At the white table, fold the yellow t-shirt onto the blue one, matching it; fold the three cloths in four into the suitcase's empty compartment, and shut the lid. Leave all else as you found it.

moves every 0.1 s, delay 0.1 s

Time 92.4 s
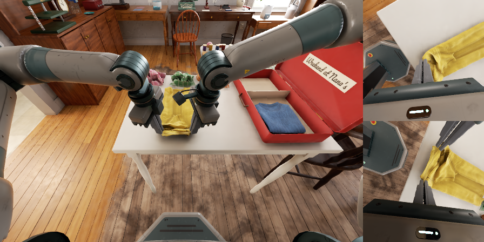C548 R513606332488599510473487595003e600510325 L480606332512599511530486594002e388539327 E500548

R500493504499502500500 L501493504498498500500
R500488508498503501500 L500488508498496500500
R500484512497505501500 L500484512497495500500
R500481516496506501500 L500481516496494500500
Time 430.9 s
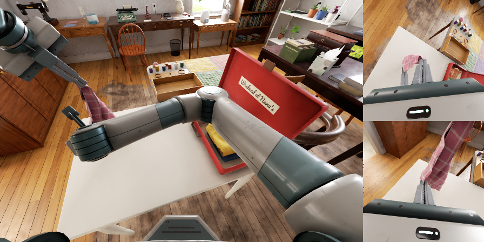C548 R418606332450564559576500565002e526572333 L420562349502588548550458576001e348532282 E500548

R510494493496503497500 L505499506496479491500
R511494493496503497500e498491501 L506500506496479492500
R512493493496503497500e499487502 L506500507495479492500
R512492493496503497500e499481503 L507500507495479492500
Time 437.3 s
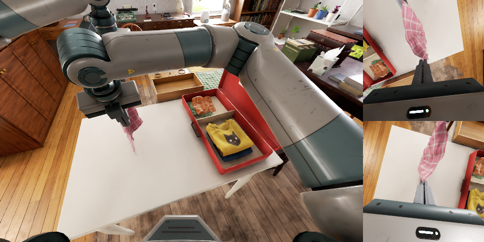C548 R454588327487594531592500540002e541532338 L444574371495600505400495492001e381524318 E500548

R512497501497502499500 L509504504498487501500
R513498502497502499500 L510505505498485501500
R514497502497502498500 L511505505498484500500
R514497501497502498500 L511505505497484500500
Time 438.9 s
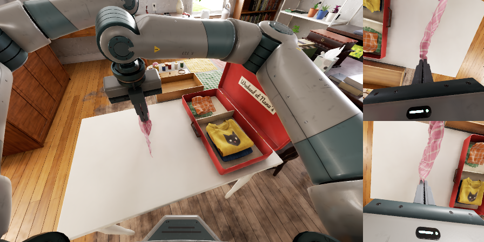C548 R470586331494598517595500533002e555531339 L455583379496599489429489431001e397526328 E500548

R513497501497502499500e514492499 L511505504498485500500
R513498501497502499500 L510505504498486500500
R510498501 L508504503499489501500
R508498501498501499500 L506502502499492501500
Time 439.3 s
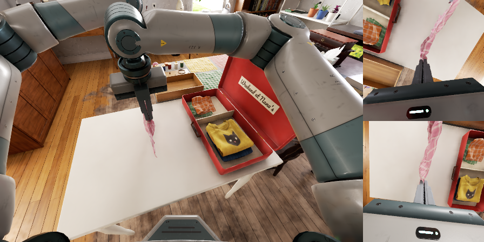C548 R474585331495599514595500531002e558529339 L458584380497599486439487422001e400527330 E500548

L504501501499495500500
R503499499
L501499499
hold
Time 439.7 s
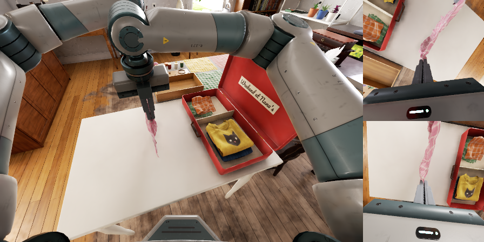C548 R475585331496599513595500531002e560529339 L459585381498599485444486418001e401527331 E500548

hold
hold
hold
hold
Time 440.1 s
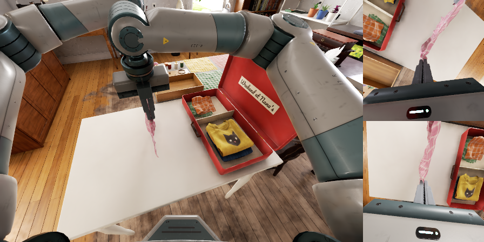C548 R475585331496599513595500531002e560529339 L459585381498599485444486418001e401527331 E500548

hold
hold
hold
hold
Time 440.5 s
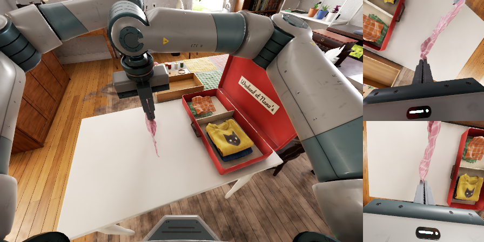C548 R475585331496599513595500531002e560529339 L459585381498599485444486418001e401527331 E500548

hold
hold
hold
hold
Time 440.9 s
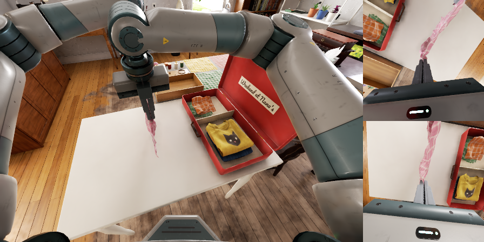C548 R475585331496599513595500531002e560529339 L459585381498599485444486418001e401527331 E500548

R502500499 L502499499
R504501500 L503498500499501499500
R506502500499500501500 L505497501498502498500
R507503501 L507497502497503497500
R509504501498500501500 L509496503496504497500
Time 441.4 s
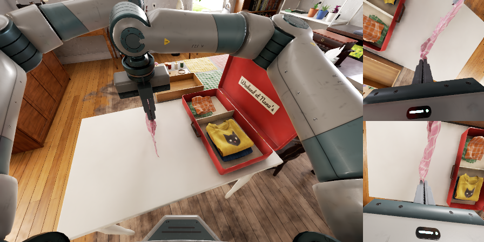C548 R476585332496599513595500531002e561529339 L460585381499599484443486419001e402527331 E500548

R510505502498500501500 L510496504496505496500
R510505502498500501500 L510495504496505496500
R509505502498500501500 L509496503496505496500
R508504501498500501500 L507496502497504497500
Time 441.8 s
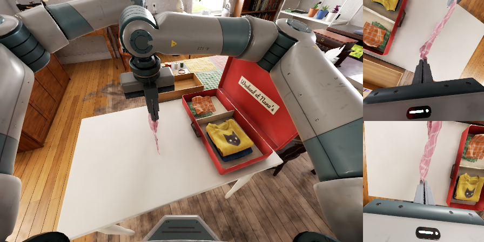C548 R479587333495599510595502531002e565532339 L462583383502598479438485423001e406529333 E500548

L506497501498503498500
R504501500
hold
L501499499
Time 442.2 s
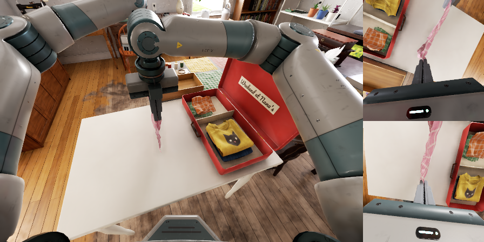C548 R480588333494599509595503531002e567533340 L464583384504597476435484425001e408529334 E500548

hold
R501499499
hold
hold
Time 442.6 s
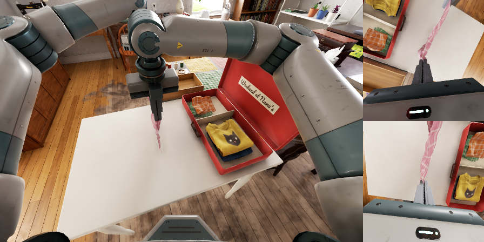C548 R480588333494599509595503531002e567533340 L464583384504597476435485426001e408529334 E500548

hold
hold
hold
hold
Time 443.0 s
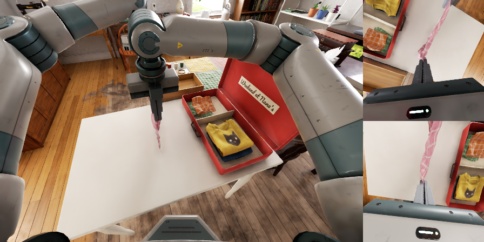C548 R480588333494599509595503531002e567533340 L464583384504597476435484425001e408529334 E500548

hold
hold
R501502499 L500502499499501499500
R501506499 L500506499498502498500
R500512498499500500500 L499512499497504496500
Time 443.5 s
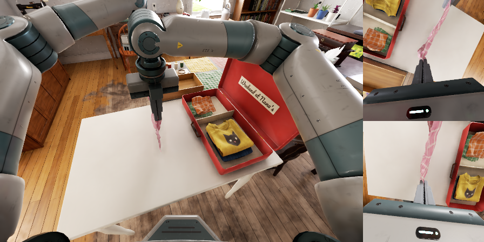C548 R480588333494599509595503531002e567533340 L464583384504597476435485426001e408529334 E500548

R498516498 L497517499497507494500
R496520497 L495521498497509493500
R493522496499500500500 L492525496497511493500
R489524495499500500500 L487526494497512493500
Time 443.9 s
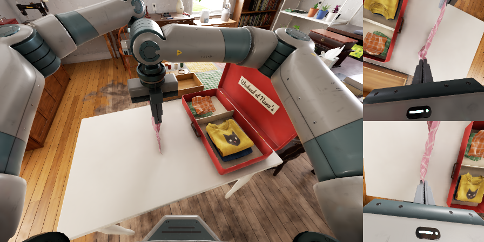C548 R479594333494600508595503531002e566538340 L463589384508596472428486431001e406535334 E500548

R485524494 L482527492498513494500
R480523492499500500500 L478526491498514494500e484518496
R477522491499500500500 L475526490498514494500
R476522491 L474525490499514494500
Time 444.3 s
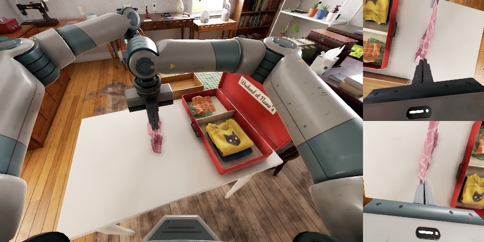C548 R474602331494600506595503531002e560543341 L457598382511594468419490443001e401541333 E500548

R477522491499500500500 L474525490500513494500
R477522491499500501500 L475524491501513493500
R477521491 L475523491502512493500
R477521491499501501500 L475523490502512492500
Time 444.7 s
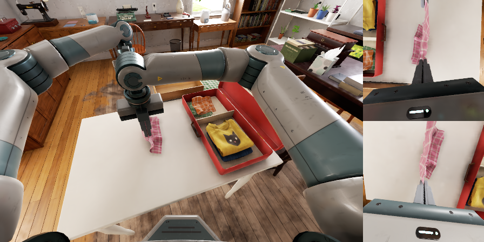C548 R467609329495600505595504531002e553547341 L449606379513593466411496455001e393547330 E500548

R476521491 L475522490502511492500
R476521491499500501500 L475522490502511492500
R476520491499500501500 L474521490502511493500
R476520491 L474522490503510493500
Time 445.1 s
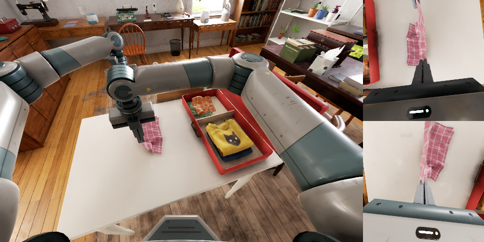C548 R460615327494600504595504530002e547551340 L442612377516593467406504465001e387551326 E500548

R476519491 L474521490503510493500
R475519490500500502500 L473520490503509493500e479512485
R474519490 L474519490503509493500
R475517490 L475518490503508494500
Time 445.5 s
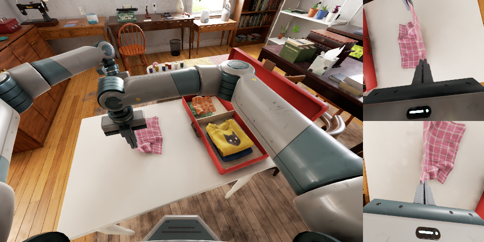C548 R452622324494600503595505530002e540555339 L433619374520592467404512476001e379556321 E500548

R478515492 L477516491503507494500
R482512493500500501500 L482512493502505496500
R487509495 L487509494502504497500
L492504496
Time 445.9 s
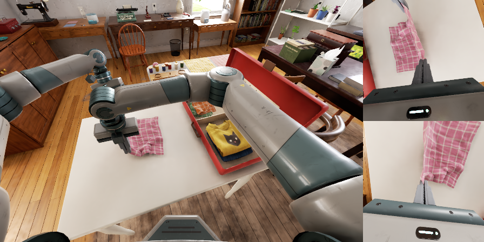C548 R445627322493600503595506531002e533559337 L426625372524592468403519484001e373559316 E500548

R497502498500500501500
hold
hold
hold
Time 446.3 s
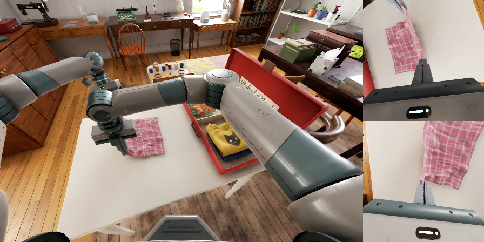C548 R443629321492600503595507531002e531560337 L423627371524592469403521486001e372560315 E500548

R502497499 L503499499499499501500
R504496499499500500500 L506498500499497502500
R507494500498500500500 L510496501498495504500
R509492501497500501500 L513495502497493506500
R512491502497500501500 L517494503497491509500
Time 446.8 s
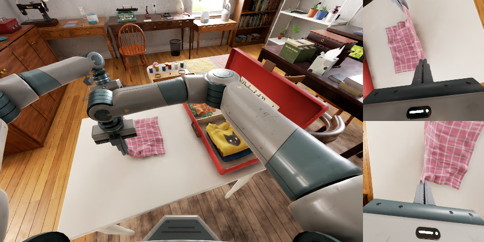C548 R444628321492600502595507531002e533560337 L425626371523592468403518483001e374559316 E500548

R514491502497500501500 L519494504496489510500
R516493502497500501500 L522495504496488511500
R517495502496500501500 L523496504496487511500
R519497503496500502500 L524498504498486511500
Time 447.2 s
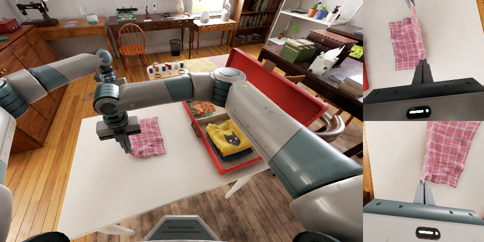C548 R448626322491600499595509531002e538560338 L431625373517593466405507471001e380558321 E500548

R520499504496500502500 L524499505499486510500e521493515
R522500504497500502500 L525500505500486510500
R523501504497500502500 L526501505501486510500
R524501504497500502500 L527501505501485510500
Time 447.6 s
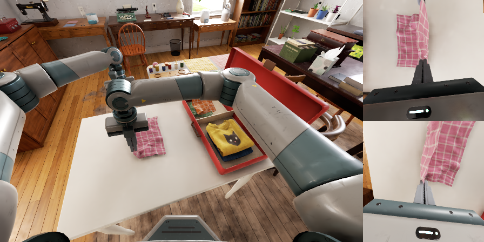C548 R453625323489599495594512530002e544560339 L437624374512594467409497458001e384555324 E500548

R525502504496500502500 L527503505502485510500
R525504504496500502500 L527505505502485509500
R524506504496500502500 L527508505503485508500
R524510504496500502500 L527511505503485507500
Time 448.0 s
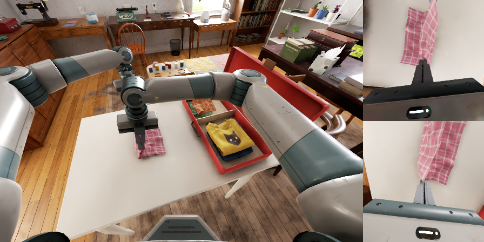C548 R460625325487599491594515530002e553562340 L445625376507595470418488444001e390554328 E500548

R524514503496500502500 L527515504503484507500
R524517503496500503500 L526517504504484507500
R524519503 L525519504504484507500
R521520503498500503500 L522520503505486506500
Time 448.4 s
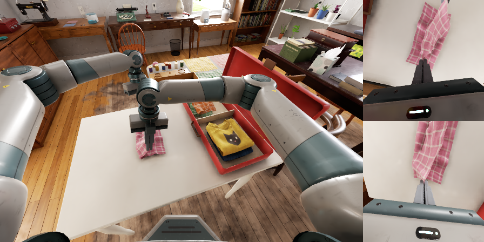C548 R468630326484598486594520529002e565568340 L454630378504597474431484429001e397555332 E500548

R518520502 L518520503505487505500
R513518501 L513517502504490503500
R510514500 L509513501503492502500
R506509500 L506508500
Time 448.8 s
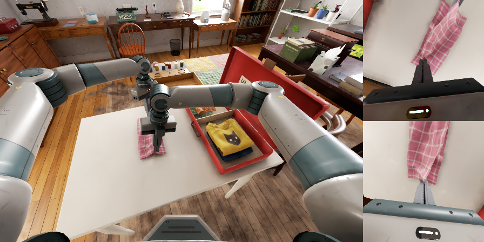C548 R473636327482597485593522529002e571573339 L459636379502598479442484420001e400558333 E500548

hold
L502501499501499501500
hold
R501499499500500501500
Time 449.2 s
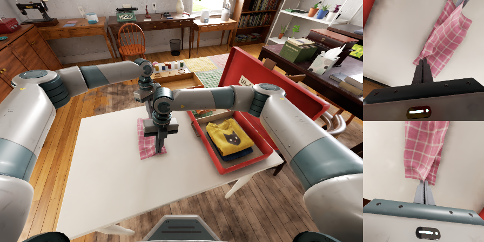C548 R475638328482597485593522529002e571573338 L460638379501598480445484418001e400559333 E500548

hold
hold
hold
R503504500 L502503499501499500500
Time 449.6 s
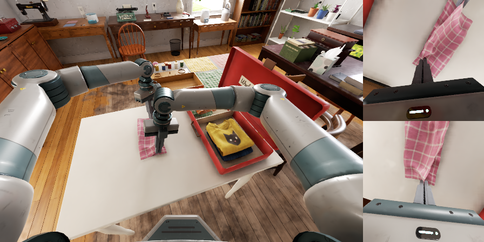C548 R475638327481597485593523529002e572574338 L460638379501598480445484418001e400558333 E500548

R505509500 L503507499503498500500
R507513500 L503512499504497500500
R507513500 L503512499505497501500
R506509500 L503509499
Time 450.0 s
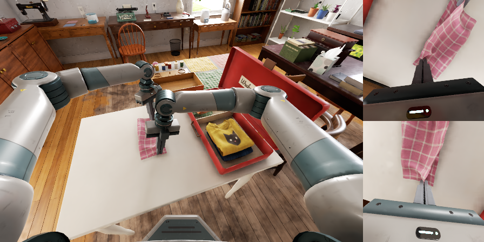C548 R476641328481597485593523529002e574576338 L461641380501599484447487416001e400560332 E500548

hold
L501502499
hold
hold
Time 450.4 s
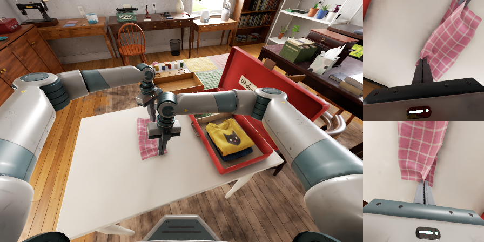C548 R477643328481597485593523529002e574576337 L462643380501599486448488415001e399560332 E500548

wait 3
L500500499
hold
hold
R501500499500500500510 L501500501500500500510
R502500500 L502499502500500500511
R503499500 L503499503
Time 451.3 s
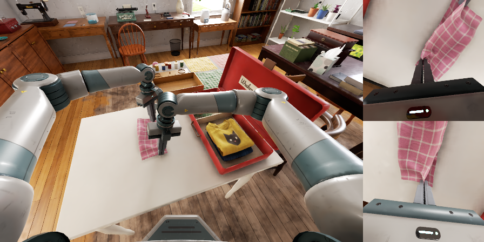C548 R477643328481597485593523529012e575577337 L461643380501599485448488415012e400561332 E500548

R504499500500500500507 L503499503500500500506
R505498500 L503499503
R505499501500500500505 L503499503501500500506
R506499501
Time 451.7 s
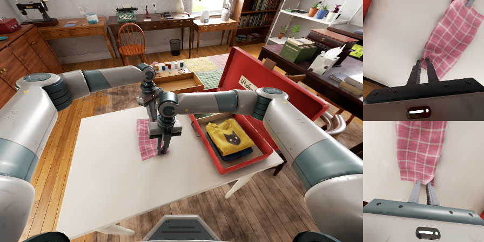C548 R478643328481597485593523529024e576576337 L462643381501599485448488415024e401561333 E500548

R506499501 L502498502
R507498501501500499500 L502497501
R508498501501500498500 L502495501
R509497502501500497500 L502493501
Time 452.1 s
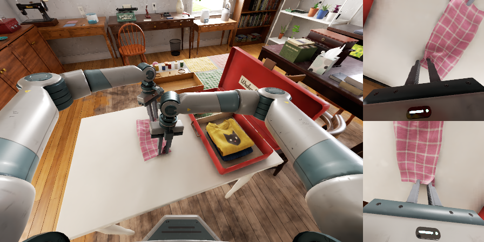C548 R480642329481597485593522529024e577576337 L463643382501599486448489415024e401561333 E500548

R509497502501500497503 L501491500
R507497501
R505498500
R503499499500500500497 L500497499
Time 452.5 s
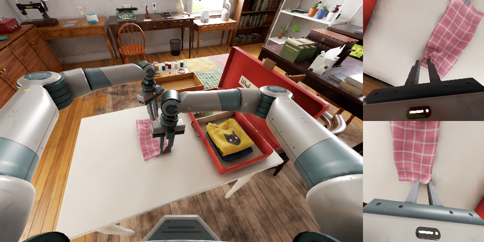C548 R482642330484598486594519529027e577575337 L463641382501599486448489415024e402560333 E500548

hold
hold
R500499499
hold
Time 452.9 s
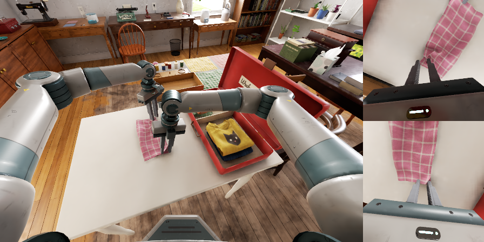C548 R483642330484598486594519529024e578575337 L463641382501599486448489415024e402560333 E500548

hold
R500499499500500500503
hold
R500499499500500500497
L501499499
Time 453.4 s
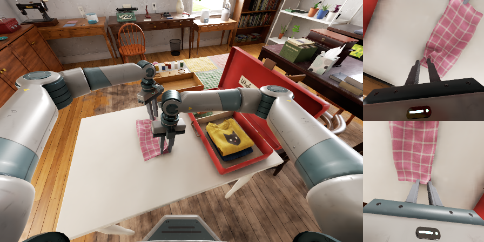C548 R483642330484598486594519529024e578575337 L463641382501599486448489415024e401560333 E500548

hold
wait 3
R500495499501500499503 L500496499500500500503
R500490499502500498505 L500492499500500500505
R501483499503500496500 L500486499500501500500
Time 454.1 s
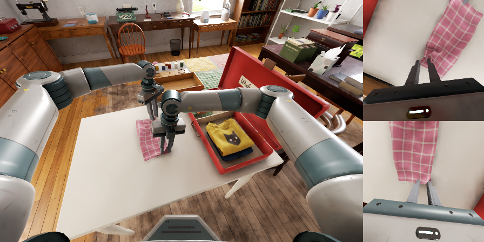C548 R483642330485598486594519529027e578574337 L463640382501599486448489415025e402560333 E500548

R501478499504500495500 L500482499500502500500
R501476499505501494500 L500479499500505499500
R501476500506503494504 L500478499500509498503
R501477500505504495500 L499478498500513497500
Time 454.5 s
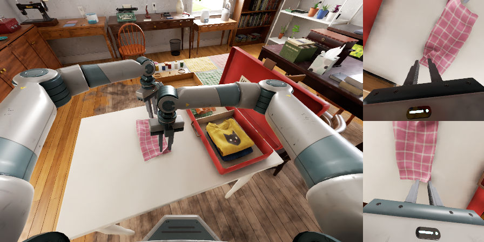C548 R483635330490599490595512529033e573567339 L463635382501599486445489417032e401557333 E500548

R500479500505505496500 L497479496501516497500e496490499
R500480500504506497500 L496480495501518496500e492488497
R499482501504507497503 L494481494501520496504e492490497
R499485501504507497500 L491484493501520496500
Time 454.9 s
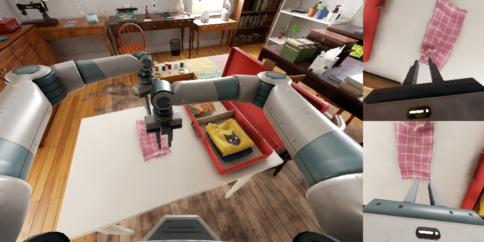C548 R483629330494600496597507524036e571562340 L462629381502599486431492428036e398553332 E500548

R498486502504507497500 L490484492501520496500
R498490501504506497500 L489487491501518497500
R499492501504506498500 L489490491501516497500
R499495501503505498500 L491493493500513498500
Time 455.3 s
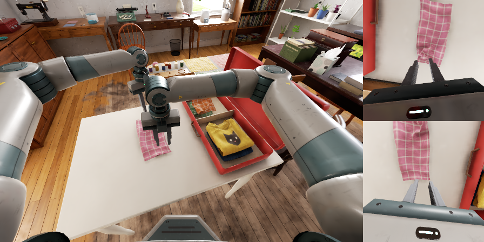C548 R482625331497600500598503518036e568559341 L459625380504599487419495442036e394552330 E500548

R499497501502503499503 L493495494500510498500
R500498500501502499500 L496496496500507499500
hold
hold
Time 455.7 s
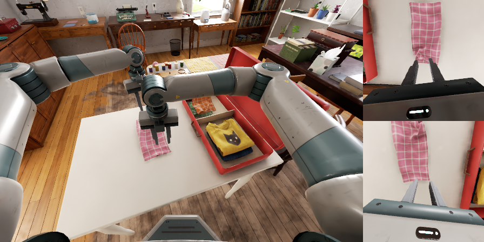C548 R481624331499600503599501514039e566557341 L456623378504599487412498452036e391552329 E500548

R501499499 L501499499
hold
hold
hold
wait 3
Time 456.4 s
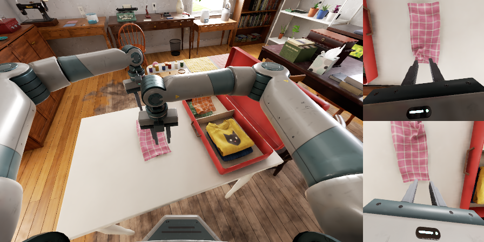C548 R481624331499600503599501514039e566557341 L456623378504599487411498454036e391552329 E500548

L502498499
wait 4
R502499499501502500500 L499499498500502499500
R503499499501503501500 L497499498500504499503
R504499500501506501500 L495499497501508498500
